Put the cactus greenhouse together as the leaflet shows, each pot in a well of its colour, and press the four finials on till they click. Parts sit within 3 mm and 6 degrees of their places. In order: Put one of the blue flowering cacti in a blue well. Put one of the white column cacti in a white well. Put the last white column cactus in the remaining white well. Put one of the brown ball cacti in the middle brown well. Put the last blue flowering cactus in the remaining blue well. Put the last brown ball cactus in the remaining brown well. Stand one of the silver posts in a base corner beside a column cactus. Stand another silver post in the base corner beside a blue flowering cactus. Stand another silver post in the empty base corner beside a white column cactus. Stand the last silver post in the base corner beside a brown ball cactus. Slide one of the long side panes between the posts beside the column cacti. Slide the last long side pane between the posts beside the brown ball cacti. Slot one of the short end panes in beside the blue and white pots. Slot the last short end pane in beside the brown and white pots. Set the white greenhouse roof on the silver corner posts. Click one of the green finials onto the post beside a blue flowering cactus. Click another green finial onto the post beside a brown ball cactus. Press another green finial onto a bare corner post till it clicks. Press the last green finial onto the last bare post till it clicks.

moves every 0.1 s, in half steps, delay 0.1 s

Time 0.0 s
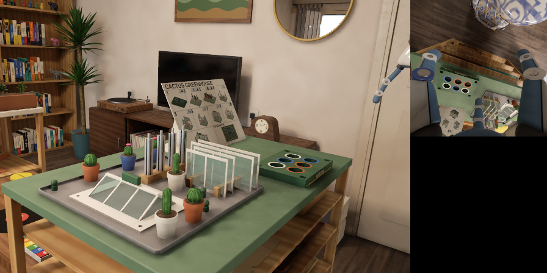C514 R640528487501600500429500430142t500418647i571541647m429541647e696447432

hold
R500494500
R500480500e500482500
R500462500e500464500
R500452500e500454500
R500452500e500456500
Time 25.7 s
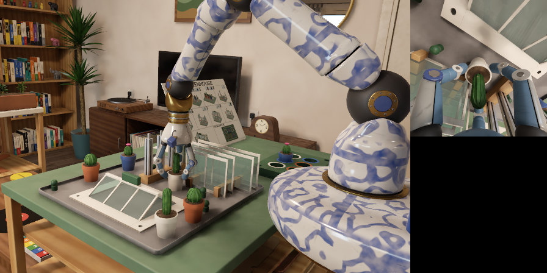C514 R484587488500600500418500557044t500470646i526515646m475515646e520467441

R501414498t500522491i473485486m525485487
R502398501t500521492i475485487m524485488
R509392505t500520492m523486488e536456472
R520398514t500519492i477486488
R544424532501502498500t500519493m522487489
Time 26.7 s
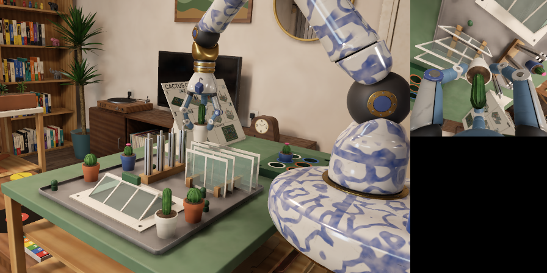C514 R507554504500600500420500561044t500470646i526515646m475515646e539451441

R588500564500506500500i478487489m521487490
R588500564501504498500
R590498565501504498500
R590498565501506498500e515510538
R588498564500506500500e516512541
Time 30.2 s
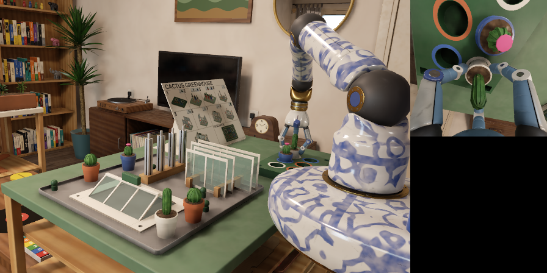C514 R587587562500600500431500572044t500470646i526515646m475515646e567486493

hold
Rt500509497i488494496m511494496
Rt500499500i499500500m501500500
R500500500i501500500m499500500
Rt500499500i501500500m499500500
Rt500498500i502500500m499501500
Rt500497500i502501500m498501500
Rt500499500i500500499m500500499
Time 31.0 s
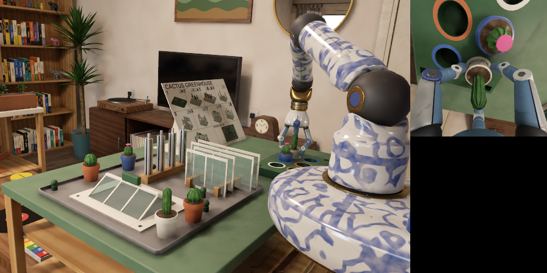C514 R587587562500600500431500572050t500466646i529517646m472517646e567486493

R500482500t500496500i504502500m496502500
R500456500t500496500m495502500
R500430500i504502501m495502501
R501416498e495464481
R486424480i502501500
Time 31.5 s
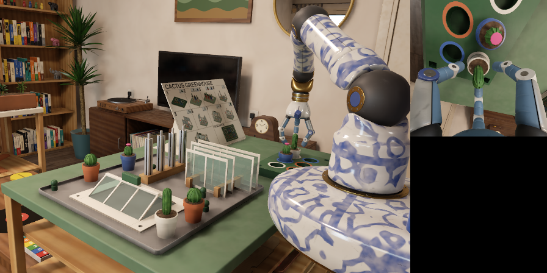C514 R587574562500600500431500572060t500462646i532519647m467519646e567479490

R460446452t500499500m499501500
R445468427498498499500
R437482416498496499500
R433490411498496499500
R432492409497496501500
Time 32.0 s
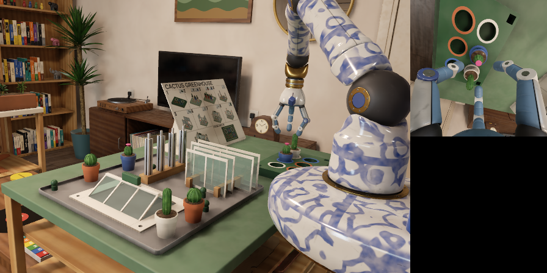C514 R573565544500600501429500571062t500461646i534520646m466520647e558462474

R432492409497496501500
R432492409498496499500e471458430
R431494408498496499500e473462430
R430496409497496501500e481466432
R433496411497496501500
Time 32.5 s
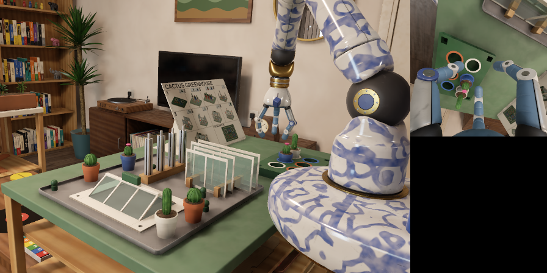C514 R555563520500600501427499568062t500461646i534520646m466520647e551450455

R431498410
R431498408498496499500
R432500409
R434500410497496501500
R433500411497496501500
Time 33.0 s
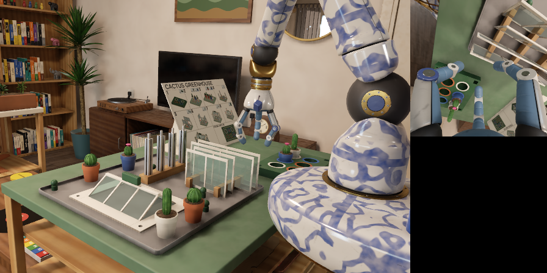C514 R537563496500600501425500566062t500461646i534520646m466520647e551443439

R431500410
R431500410499496502500
R431500410
R432500409497496501500e493496457
R432502409498496499500
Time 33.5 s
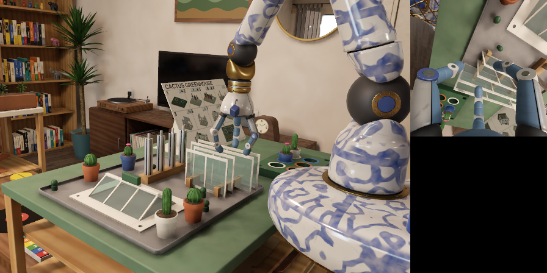C514 R519563472500600500423500563062t500461646i534520646m466520647e551441426

R434504410498496499500
R433504411499496502500
R433504411499496502500
R432504409499496502500
R432506409497496501500
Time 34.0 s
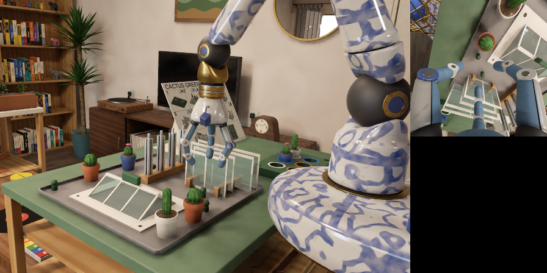C514 R501564448501600501420500561062t500461646i534520646m466520647e547442416

R434506410497496501500
R433506411499496502500
R442510421499496502500e472520461
R454516439e470520467
R472514464
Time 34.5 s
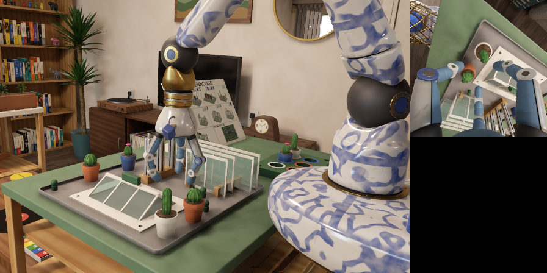C514 R485567426501600501419500558062t500461646i534520646m466520647e539447406

R488506484
hold
hold
R501500503
hold
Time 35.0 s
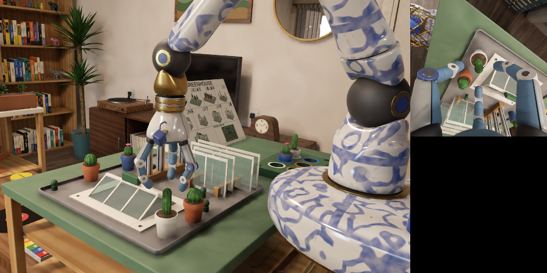C514 R484568425500600500419500558062t500461646i534520646m466520647e538447405

hold
R500504500
R499526502500498500500
R500552504
R500570504
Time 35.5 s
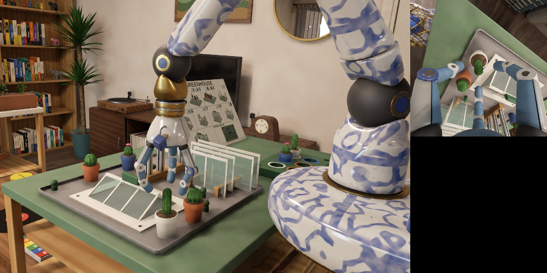C514 R484574425500600500418500558062t500461646i534520646m466520647e534450406

R499574502
R500562500499500502500
R502542501
R502520501
hold
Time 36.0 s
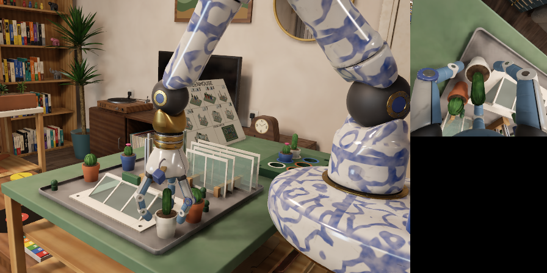C514 R484588425500600500418500557062t500461646i534520646m466520647e525457407

hold
hold
R500500500t500505500i496497500m505497500
Rt500510500i491495500m509495500
Rt500506499i491495498m509495498
Rt500500501i499500500m501499500
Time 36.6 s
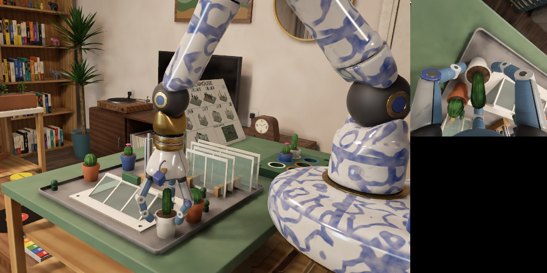C514 R484588425500600500418500557048t500468646i528516646m473516646e525457407

Rt500501500i499500500m501499500
R500500500t500513496i485491495m515491495
Rt500524490i471483485m529484485
R500494500t500529486i465480478m534480478
R502470501t500526489i468481481m531482481
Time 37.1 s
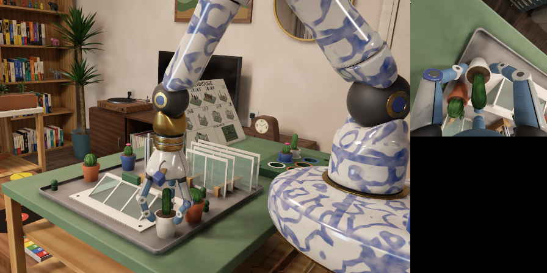C514 R484587425500600500418500557043t500470645i526515646m475514646e525457407

R502440501t500524490i470482483m529483483
R503410499t500523491i472483484m529484484
R502394501t500522491i473483485m528485485
R510392515t500521492
R522400531501498498500i473484486m527485486
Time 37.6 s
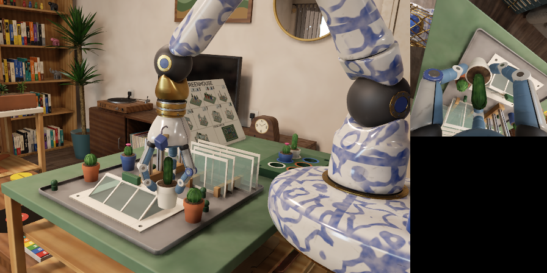C514 R484565426499600500418499557043t500470645i526515646m475514646e541445407

R540426555i474484486m526486486
R558456577501498498500t500520492
R565480588501496498500e539482529
R568492591i475485487m525486487e528488527
R568498591501496498500e523492529
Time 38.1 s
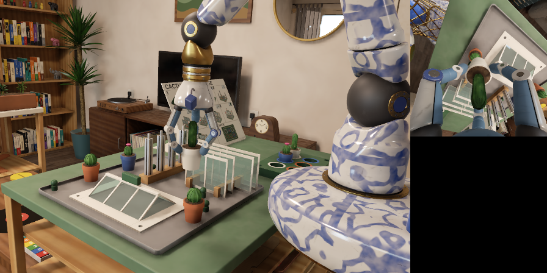C514 R499554445499600500416500555043t500470646i526515646m475514646e554439415

R569500592e520494530
R571500593501498498500e515496527
R569500592501496498500
R568500591501496498500
R569500592501496498500
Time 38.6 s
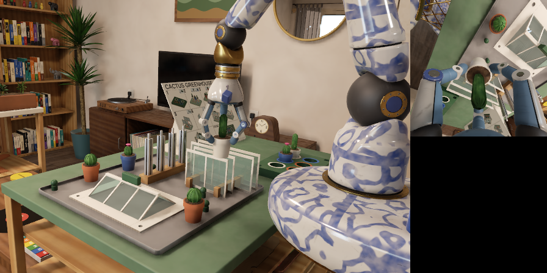C514 R517554469500600499415500552043t500470646i526515646m475514646e558438423

R570498591
R569498592503496499500
R568502591
R568506591501496498500
R569512590
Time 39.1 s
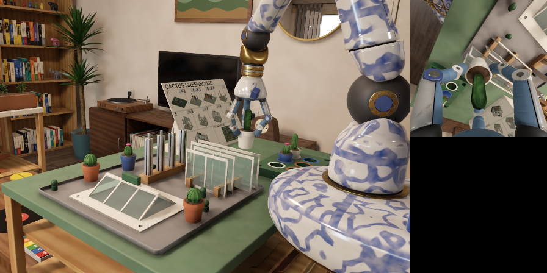C514 R535554493500600499413500549043t500470646i526515646m475514646e555440434

R567520589503498499500
R565532588503496499500e476532567
R563542584e478540575
R561548583503498499500e488544581
R562548581502498501500e499546582
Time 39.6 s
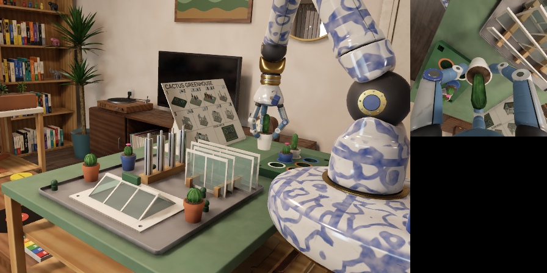C514 R553564516500600499412501547043t500470646i526515646m475514646e550450453

R561550579502496501500
R556550576
R544550560503498499500
R528544539
R512526519
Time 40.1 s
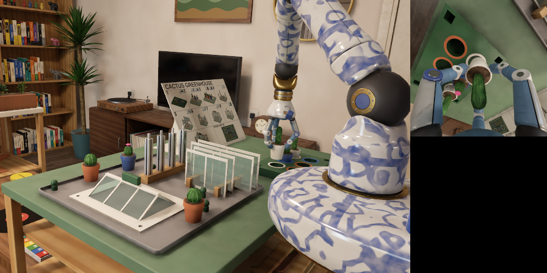C514 R566577533500600499411500545043t500470646i526515646m475514646e553462472

R503508506m526487487
R500500500
hold
hold
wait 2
R498498499
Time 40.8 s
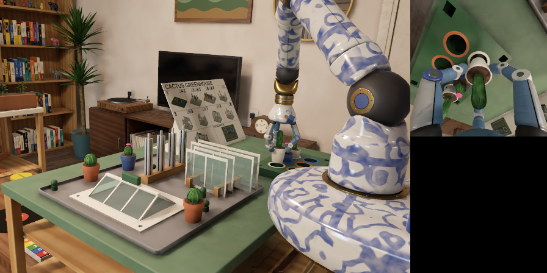C514 R566578534500600500411500545043t500470646i526515646m475514646e553463473

hold
hold
hold
R500514500
R499528502
R499534502
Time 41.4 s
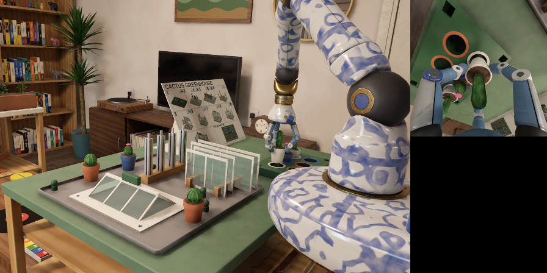C514 R566581534500600500411500545043t500470646i526515646m475514646e553464474

R500532500
R501526498
R500518500
R500508500
hold
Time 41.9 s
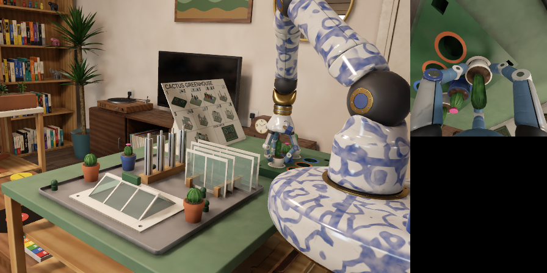C514 R566587534500600500411500545043t500470646i526515646m475514646e553467477

hold
Rt500510497i486492495m514493495
Rt500501500i499500500m501500500
Rt500499500i501500500m499500500
R498500499t500499500i501500500m499501500
Rt500498500i501501500m499501500
Rt500498500i502501500m499501500
R500500500
R500486500t500496500i504502500m495503500
R500462500i504502500m495503500
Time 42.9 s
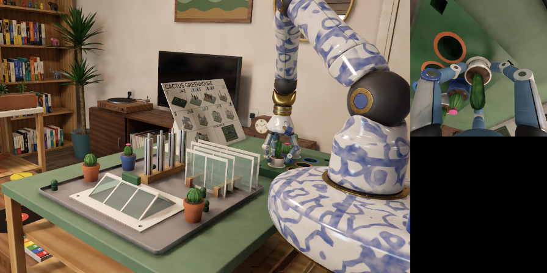C514 R566587534500600500411500545051t500465646i529517646m472516646e553467476

R500438500
R501422498t500498500i502501500e499464465
R496420491m499501500
R482428476
R466448455
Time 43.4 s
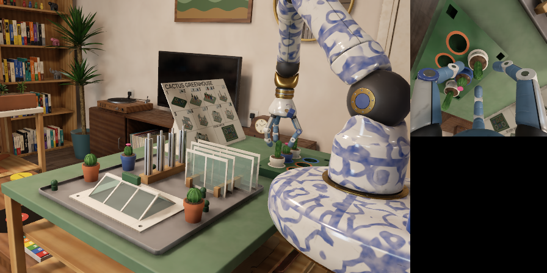C514 R565569532500600500411500545061t500461646i533519646m467519646e553457466

R449474432499498497500
R439494417500498496500
R434500414
R434500414499500497500e480476434
R435500412499500497500e483478433
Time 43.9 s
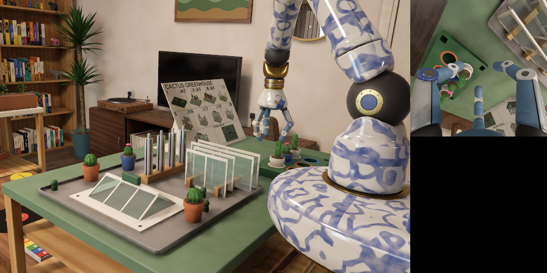C514 R549564511502600502410501544061t500461646i533519646m467519646e549448449

R435500412501500498500e488480436
R435500412501500498500
R435500412499498497500
R437500413499498497500
R436500415499500497500
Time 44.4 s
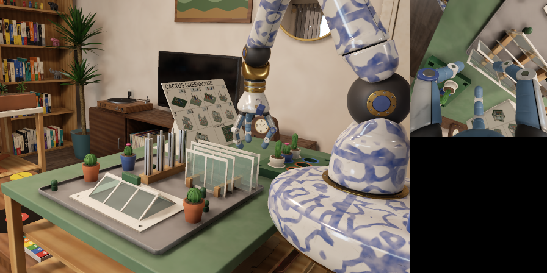C514 R532564488505600503410503544061t500461646i533519646m467519646e547443432

R435502412499500497500
R435504412
R437508413
R436514415501500498500
R436520415e469514453
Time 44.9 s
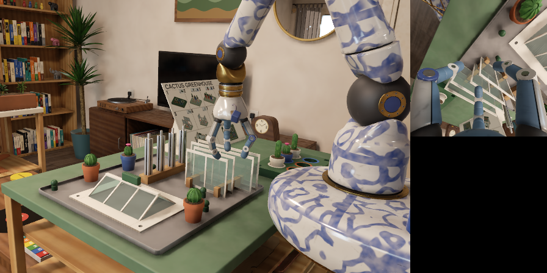C514 R515566465507600504410505544061t500461646i533519646m467519646e544443420

R436522415499498497500
R438524414
R446526425
R459528442500500500500
R474522465
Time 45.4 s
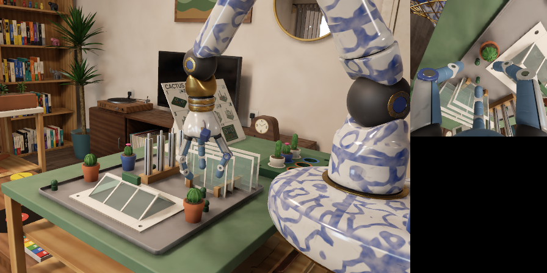C514 R501572446509599505410506543061t500461646i533519646m467519646e536448409

R488512484
hold
hold
hold
hold
